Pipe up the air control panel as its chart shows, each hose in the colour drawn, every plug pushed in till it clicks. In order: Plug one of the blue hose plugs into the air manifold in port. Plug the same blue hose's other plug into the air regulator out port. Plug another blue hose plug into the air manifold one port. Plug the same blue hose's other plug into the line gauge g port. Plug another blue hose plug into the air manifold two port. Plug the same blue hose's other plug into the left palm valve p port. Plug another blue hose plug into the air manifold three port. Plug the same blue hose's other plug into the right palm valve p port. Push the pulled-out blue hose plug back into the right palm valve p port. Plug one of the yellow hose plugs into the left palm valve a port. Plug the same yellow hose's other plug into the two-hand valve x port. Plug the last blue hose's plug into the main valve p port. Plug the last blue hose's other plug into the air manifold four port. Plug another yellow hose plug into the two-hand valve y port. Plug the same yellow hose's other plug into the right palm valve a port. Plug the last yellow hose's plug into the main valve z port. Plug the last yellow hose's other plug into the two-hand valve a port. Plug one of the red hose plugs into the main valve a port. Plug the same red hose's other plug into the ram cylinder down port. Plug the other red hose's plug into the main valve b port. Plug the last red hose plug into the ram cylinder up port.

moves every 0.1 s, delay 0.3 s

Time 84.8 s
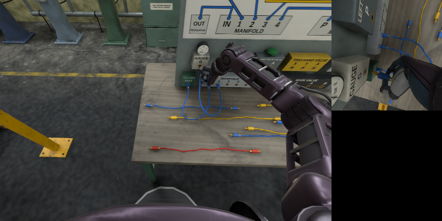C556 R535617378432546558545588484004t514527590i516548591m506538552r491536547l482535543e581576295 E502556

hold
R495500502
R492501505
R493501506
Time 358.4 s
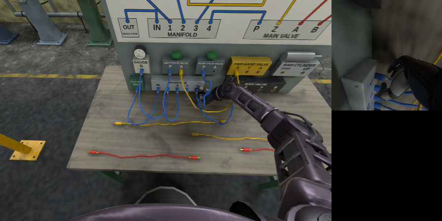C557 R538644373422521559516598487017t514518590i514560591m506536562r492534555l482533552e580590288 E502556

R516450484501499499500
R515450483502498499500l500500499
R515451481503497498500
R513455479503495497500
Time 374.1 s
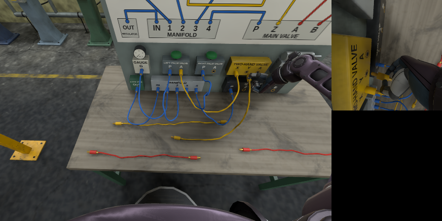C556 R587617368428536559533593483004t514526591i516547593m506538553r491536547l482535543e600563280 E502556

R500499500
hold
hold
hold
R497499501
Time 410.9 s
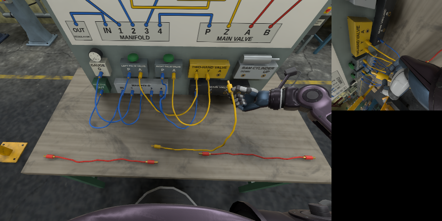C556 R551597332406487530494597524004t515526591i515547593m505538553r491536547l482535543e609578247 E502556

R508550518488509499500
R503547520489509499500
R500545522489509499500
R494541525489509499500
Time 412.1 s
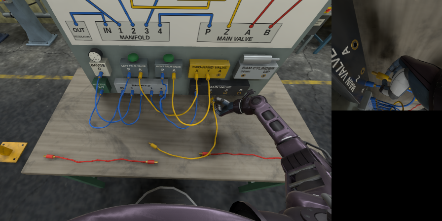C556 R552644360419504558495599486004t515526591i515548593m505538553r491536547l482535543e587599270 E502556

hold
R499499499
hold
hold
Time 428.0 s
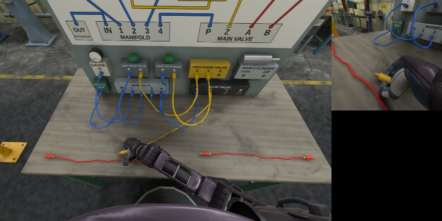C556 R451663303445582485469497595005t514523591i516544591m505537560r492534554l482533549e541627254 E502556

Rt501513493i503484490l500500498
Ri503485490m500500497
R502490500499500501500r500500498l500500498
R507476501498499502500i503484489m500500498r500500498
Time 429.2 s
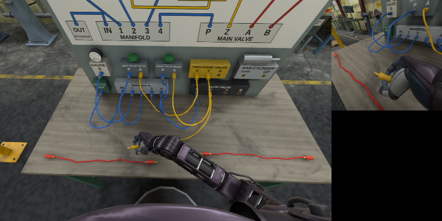C556 R467647303434571474473509596005t514524591i516546593m505538552r492535548l482534543e559623255 E502556

R547483500484510506500i507474476
R545485501484511505500
R545486502485513504500
R544486503485513504500
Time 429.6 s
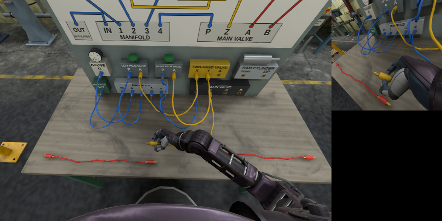C556 R487638302424557468482529594004t515526591i515546593m505538552r492536547l482535542e577616252 E502556

R542486504485514504500
R540487505485514503500t502522486
R538488507486515502500
R536487509487515502500t501520488i506475478
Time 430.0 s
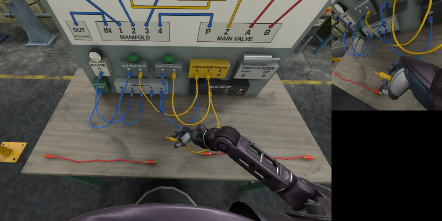C556 R505632303415545472496547588003t515526590i515547594m505538552r492536547l482535542e591606247 E502556

R535487512487515503500t501515492i505478483r499501499
R534487514487515503500t500510495i504482487m500500499
R531487517488515502500t501509496
R529487518488516502500i504482487
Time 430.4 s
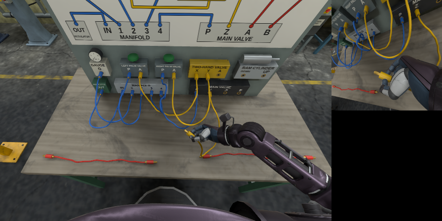C556 R520626306409537482510564576003t515526590i515547594m505538552r492536547l482535542e601595243 E502556

R527487520488516502500m500500501
R527487520488517502500
R525488522488517502500t501511495
R523490522489517502500t501514493i505480484
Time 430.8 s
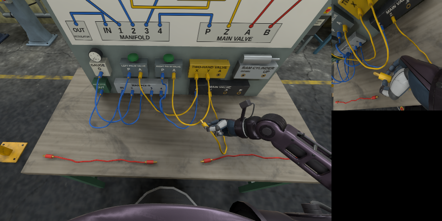C556 R534621313405531496523576561004t514525591i515547594m506538551r491537547l482535542e606587242 E502556

R519491524489517502500t502517491i506478482
R516491525490517502500t502519490i506477480
R513493527490517502500t503521488i507475477
R510495529490517502500t503523486i507474474
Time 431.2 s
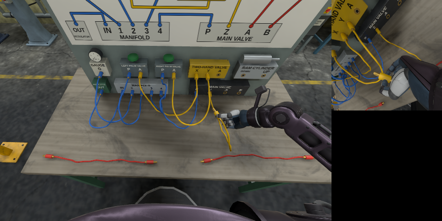C556 R544616322405529513532586541004t514525591i515546594m505538552r491537547l482535542e607583245 E502556

R507496532490517503500t504524485i507474476
R505497533490518503500
R503498534490518503500e488505528
R502499534491517502500e490498529
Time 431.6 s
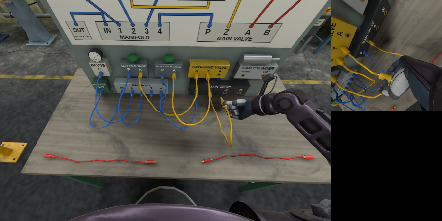C556 R550613333409529531536591520004t514526590i515546594m505538552r491537547l482535542e605585251 E502556

R502500533492515502500e490495529
R501503532493513502500e489496527
R501506532494511501500e486499527
R500508531496509501500
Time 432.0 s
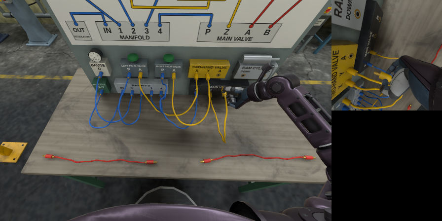C556 R553613347418530548534594498003t514527590i515547594m505538553r491537547l482535542e601587263 E502556

R499506522497506501500
R499503510
Rt503522486
Rt502518490i506476481
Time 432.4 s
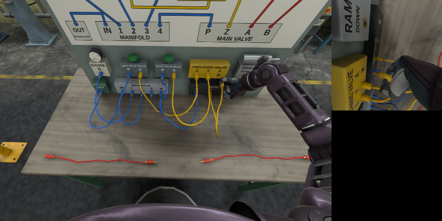C556 R554615360425533557530594485003t515527590i515547594m505538553r491537547l482535542e595586273 E502556

Rt502513493i505479485m500501499r500500499l500501499
Rt501510495i504482488m500500499
hold
R499499499l500499501
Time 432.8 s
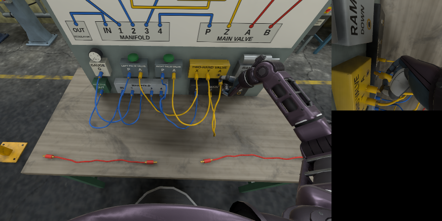C556 R554616363426533559529594483003t514527590i515547594m505538553r491537547l482535542e593587276 E502556

R499498499
hold
R499499499
hold
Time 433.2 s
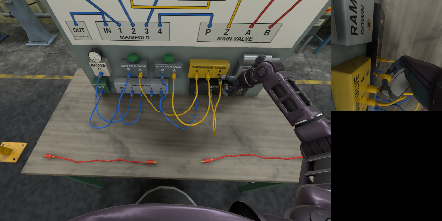C556 R554616363426533559529594483004t514526590i515547594m506538552r491537546l481536542e593587276 E502556

hold
Rm500500501r500500501
R498499500
R496500504
R495500508
R496500509
R498500508e498495506
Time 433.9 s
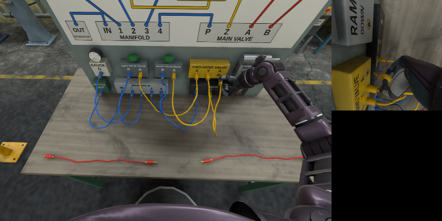C556 R554616363426533559529594483004t514526590i515547594m505538552r491536547l481535542e593587276 E502556

R499500507e500493506
R500499506e500494505
R499499503e500496503
Re500499500
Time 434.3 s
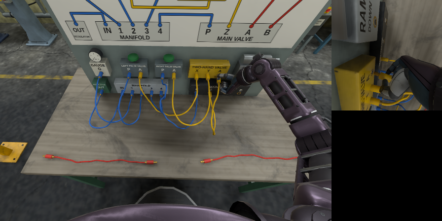C556 R553616366426533558529594483004t514526590i515547594m505538552r491537547l481535543e591587279 E502556

hold
hold
hold
hold
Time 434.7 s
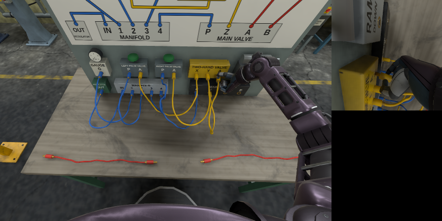C556 R553616368426533559529594483004t514526590i515547594m505538552r491537547l481535543e591585280 E502556

R503500502503500499500
R506500504505499499500
R505499506t502512495i504481486l501500500
R503499507500500500500t503515493i505479484
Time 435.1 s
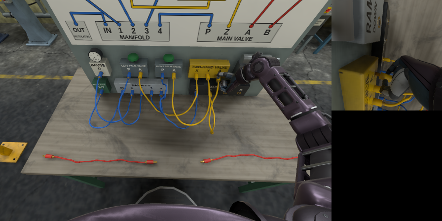C556 R553616368426533559529594484004t514526590i515547594m505538552r491537547l481535543e591585280 E502556

R501499509t504517491i506477482
R500499509498501500500t504519489i506476479
R501499510497502500500t505521487i507474476
R501499511497502500500t506523485i508473474
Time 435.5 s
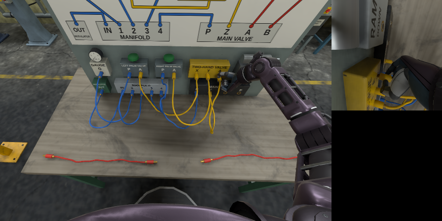C556 R554616370426532559530594487004t512526590i515547594m505538552r491537547l482535543e591585281 E502556

R501499512497502500500t506523486
R501499511497501500500i507473475e496492509
R501499509498501500500
hold
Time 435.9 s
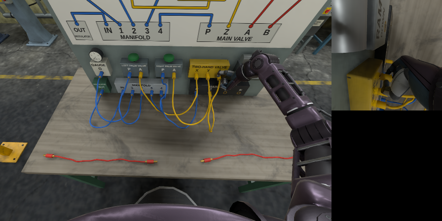C556 R555616373426534559530594483003t511527590i515547594m505538552r491537547l481535543e589585284 E502556

hold
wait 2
R501500502504500500500
R500500496506499500500
R500500495505498500500
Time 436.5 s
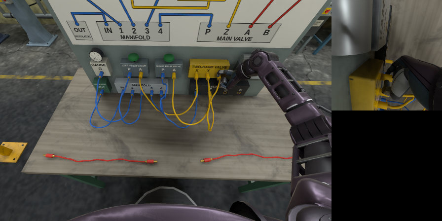C556 R555616373427535558529593480003t510527589i515547594m505538552r491537547l481535543e588583287 E502556

R500499495
R500499496t505521487i506474477
Rt505523484i507472474
hold
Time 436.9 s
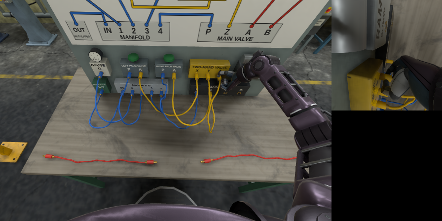C557 R554616371426532559529594486003t512527590i515547594m505538552r491537547l482535543e591584281 E502556

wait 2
Rt504521487i506475478m500500501r500499501l500500501
Rt503510494i503488489m500499504r500498503l500500502
Rt502498500i500506497m500499508r500498506l501498506
Rt501492500i499513497r500498507l500499504
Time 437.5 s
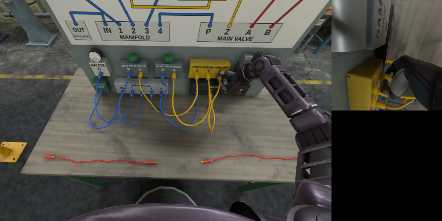C557 R554616370425532559530595486003t513527590i515547594m505538552r491537547l482535543e591584281 E502556

Rt501491500i499513498m500500506r500499506l500499503
Rt500493500m500500504r500500505l500500502
Rt500498500i499502500m500500502
Rr500501503
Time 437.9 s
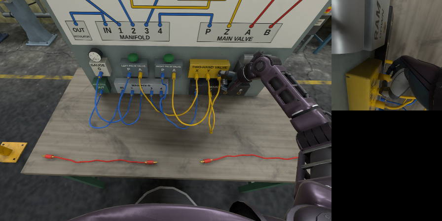C556 R555616370426532559530595486012t514522591i515556591m506537560r491533553l482534547e591584281 E502556

R504497495t500501500l500500501
R513492488501499500500
R518487480502496499500
R515484474504490498500r500500499l501499500
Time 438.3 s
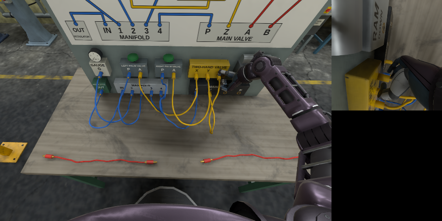C556 R555616370426532559529595486018t514518591i514561591m506537562r492534556l482533549e591584281 E502556

R507482471506485498500r500500498
R500482472507482498500
R494482474508482497500
R489483476509481497500
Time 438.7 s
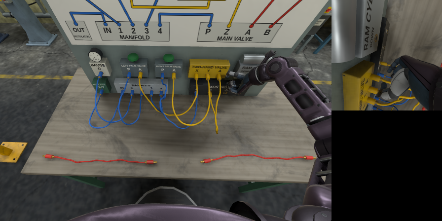C556 R561611362421531553532594492018t514518591i514561591m506537563r491534557l482533550e597581274 E502556

R484483478509481497500
R480485479509481497500
R476486481510482497500
R472487482511482497500
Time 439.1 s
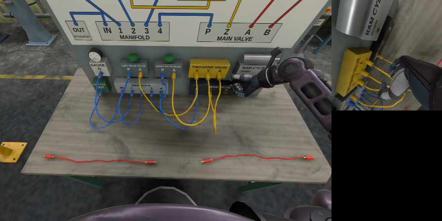C556 R558604351411529536535593512018t514519591i514561591m506537563r492534556l482533550e603578267 E502556

R469488482512483496500
R467490482512484496500
R465492481512484496500
R464494481513484496500
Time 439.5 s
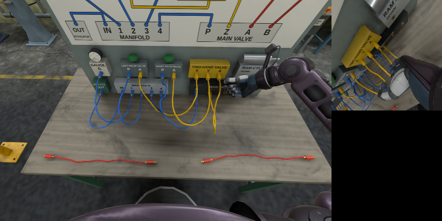C556 R548599343406530517534588533018t514519591i514561591m506537563r492534556l482533550e604577265 E502556

R462497480513485496500
R461499480514485495500
R460502479514486495500
R459506478515487494500
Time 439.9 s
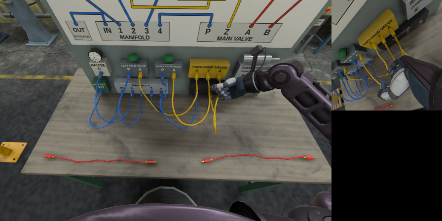C556 R535596335406534502530578555018t514519591i514561591m506537563r492534556l482533550e604578265 E502556

R458510478515487493500
R458514478515488493500
R459518478515489492500e484519508
R460523478516490492500
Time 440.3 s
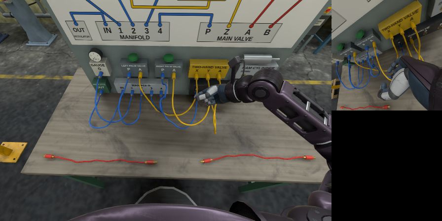C556 R519598327410542492523563574018t514519591i514561591m506537563r492534556l482533550e601582267 E502556

R461527479516490491500
R463530480515491490500
R464533481515491489500
R466537482516492489500
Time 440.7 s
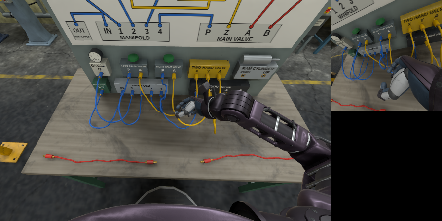C556 R503607318417554489516543589018t514518591i514561591m506537563r492534556l482533550e594591270 E502556

R468541483516492489500
R472544485515493488500e474527490
R474546486514493487500e475524490
R475546487514493486500e475522488
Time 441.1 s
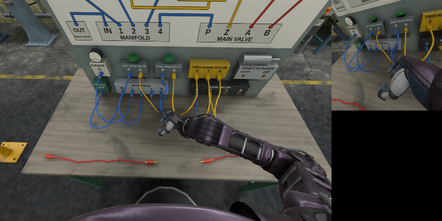C556 R490621311427568492509521597018t514518591i514561591m506537563r492534556l482533550e583604270 E502556

R480537489512494489500e479517489
R489519494
R497506498
hold
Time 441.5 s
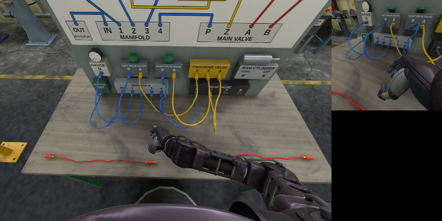C556 R480639306441580500501501600018t514518591i514561591m506537563r492534556l482533550e572614266 E502556

hold
R499500500
hold
hold
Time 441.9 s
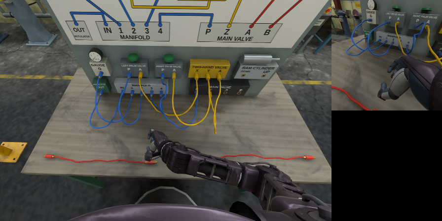C556 R479642305442582502500497600018t514518591i514561591m506537563r492534556l482533550e570616264 E502556

R499501501
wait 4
B499505500
B496512500
R498500500500500499500 B493521500
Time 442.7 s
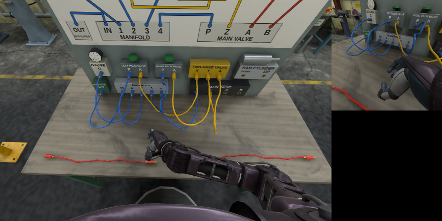C556 R479642305442582502500497600018t514518591i514561591m506537563r492534556l482533550e570616264 E502556

B490530500
B488539500
R498500499 B486546501
B484552501
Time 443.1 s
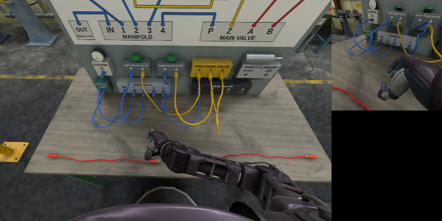C556 R478642305442582502500498600018t514518591i514561591m506537563r492534556l482533550e568616264 E502556

B482557501
B481561500
B479565500
B479566500
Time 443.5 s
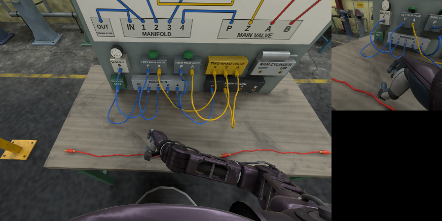C556 R478642305443582502500498600018t514518591i514561591m506537563r492534556l482533550e569616264 E502556

B479568501
B479567501
B479566501
B481562500
